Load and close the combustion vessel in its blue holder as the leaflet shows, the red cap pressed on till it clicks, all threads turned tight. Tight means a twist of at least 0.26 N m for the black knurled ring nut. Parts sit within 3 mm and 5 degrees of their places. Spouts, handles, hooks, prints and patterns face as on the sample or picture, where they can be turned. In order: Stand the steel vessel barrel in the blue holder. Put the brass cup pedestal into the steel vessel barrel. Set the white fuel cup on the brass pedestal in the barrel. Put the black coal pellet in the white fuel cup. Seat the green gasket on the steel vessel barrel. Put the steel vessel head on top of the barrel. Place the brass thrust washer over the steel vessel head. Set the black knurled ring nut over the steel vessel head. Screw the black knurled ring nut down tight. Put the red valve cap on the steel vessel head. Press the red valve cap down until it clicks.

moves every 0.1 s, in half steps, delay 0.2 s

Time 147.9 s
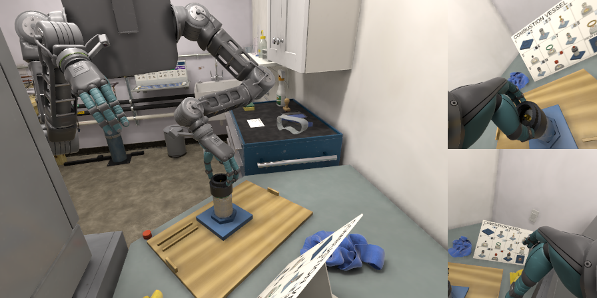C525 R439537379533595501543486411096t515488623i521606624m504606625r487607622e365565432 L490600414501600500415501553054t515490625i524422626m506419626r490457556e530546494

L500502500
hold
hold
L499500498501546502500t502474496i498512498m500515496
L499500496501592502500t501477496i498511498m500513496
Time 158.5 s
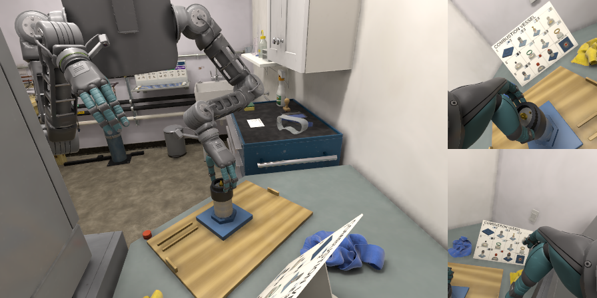C525 R439537379533595501543486411096t515488623i521606624m504606625r487607622e365565432 L490604413501600500444500583055t515492624i523423625m506420625r490460561e522555510

L497502503500610500500
L497502503500598500500r500499498
L499502503501586502500
L499502503501578502500e536442456
L501502502500576500500t501485499r499499499
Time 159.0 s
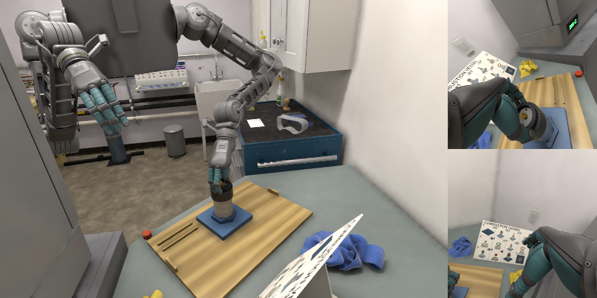C525 R439537379533595501543486411096t515488623i521606624m504606625r487607622e365565432 L489604413501600500533500594055t515492624i523424625m506421625r490458557e541535512

L501502502500576500500
L500502500500578500500
L500502500500584500500
L500502500500596500500
L500502500500606500500t499492500i500504500m500505499
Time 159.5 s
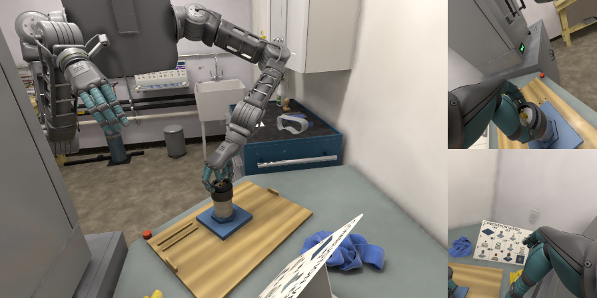C525 R439537379533595501543486411096t515488623i521606624m504606625r487607622e365565432 L489604414500600500584500554055t517492624i523423625m506421625r489457556e546526502

L500502500500614500500t500499500i500501500m500501500
L502500499500596500500t499502500i500498500m500498500
L502498499500556500500t499504500i500496500m500496500
L502496499500498500500t498508500i499487500m500488500r500501502
L502496499501440497500t498507500i499486500m500490500r500501505e523492547
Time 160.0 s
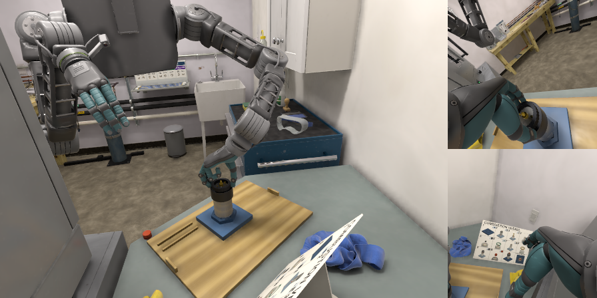C525 R439537379533595501543486411096t515488623i521606624m504606625r487607622e365565432 L489604414499600500596500473058t518494624i524421625m506420625r489457556e539529484

L503500501502402499500t498501500i500491500
L503500501502392499500i500498500m500499500r501501505
L500500500500394500500r501501505
L497498499500402500500t500498500r501501505
L498500501499410503500e504508560
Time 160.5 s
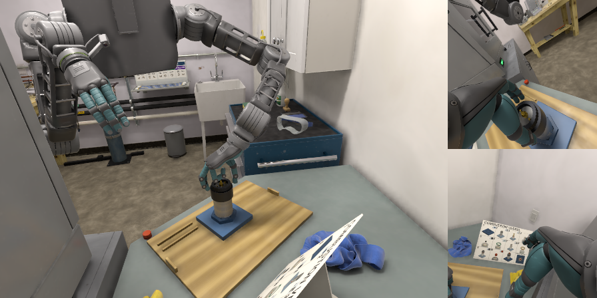C525 R439537379533595501543486411096t515488623i521606624m504606625r487607622e365565432 L490604414501600501594499533074t515498625i523409626m507410625r490459562e544527495

L498500501499416503500e484538565
L496500501500414500500e463568570
L497500499500412500500e449578562
L499500498500404500500
L504500499500394500500
